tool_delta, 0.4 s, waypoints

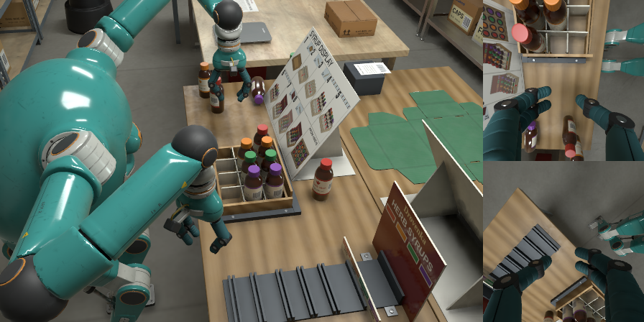R -66 664 506, 0 100 0, -85 0 52, 35, tips 0 -27 146, 12 25 147, -12 25 146. L -22 676 1027, 2 100 -2, -99 2 -12, 36, tips 0 27 146, 12 -26 146, -12 -26 146. Base. Camera 856, 1 67 74, 100 -1 0

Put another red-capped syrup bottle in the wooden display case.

R500500500500500500499t500500500i500500500m500499500 L369522506498498500499t500500499i500500500m500500500 B500500500
